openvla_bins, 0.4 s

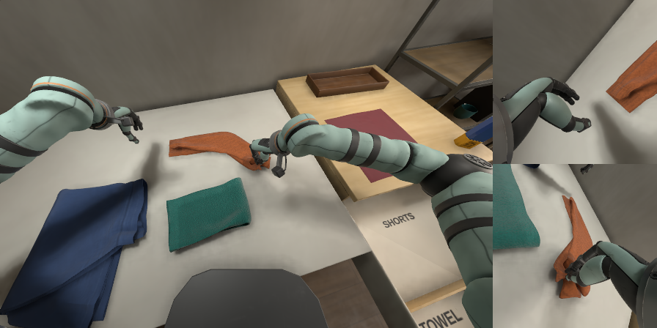R 40 -9 523, 1 54 84, -75 -55 36, 0, tips 11 34 104, 18 39 104, 3 40 106. L -327 -91 491, 0 53 85, 19 83 -53, 40, tips 13 -13 105, 18 -66 106, 3 -66 105. Base. Head 0 42. Camera 1233, 0 -54 -84

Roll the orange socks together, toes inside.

122 119 125 113 141 119 0 128 128 128 128 128 128 128 128 128 128 128 128 128 128 128 126 128 128 128 128 128 128 128 128 128 128 128 128 128 128
